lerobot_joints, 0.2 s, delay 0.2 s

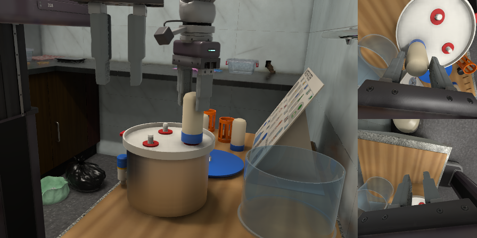R joints 26 37 23 80 0 39 -135, 470 -388 328, 0 -1 -100, -94 -33 0, 26. L joints -34 61 16 63 0 40 86, 482 -92 237, 0 0 -100, -79 62 0, 51. Torso joints 932. Base. Camera 636 -704 375, -28 92 -27, 95 30 4
{"right_j1.pos": 25.8, "right_j2.pos": 37.3, "right_j3.pos": 23.3, "right_j4.pos": 79.7, "right_j5.pos": -0.3, "right_j6.pos": 39.3, "right_j7.pos": -135.1, "right_grip.pos": 27, "left_j1.pos": -33.7, "left_j2.pos": 60.9, "left_j3.pos": 15.8, "left_j4.pos": 62.8, "left_j5.pos": -0.3, "left_j6.pos": 40.1, "left_j7.pos": 85.9, "left_grip.pos": 54, "t1.pos": 932.0, "forward.pos": 0.0, "left.pos": 0.0, "turn_left.pos": 0.0}

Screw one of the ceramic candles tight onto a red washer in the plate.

{"right_j1.pos": 25.8, "right_j2.pos": 37.4, "right_j3.pos": 23.3, "right_j4.pos": 79.6, "right_j5.pos": -0.3, "right_j6.pos": 39.3, "right_j7.pos": -135.1, "right_grip.pos": 27, "left_j1.pos": -33.6, "left_j2.pos": 61.1, "left_j3.pos": 15.6, "left_j4.pos": 62.6, "left_j5.pos": -0.2, "left_j6.pos": 40.4, "left_j7.pos": 85.9, "left_grip.pos": 39, "t1.pos": 932.0, "forward.pos": -0.1, "left.pos": -0.1, "turn_left.pos": 0.0}
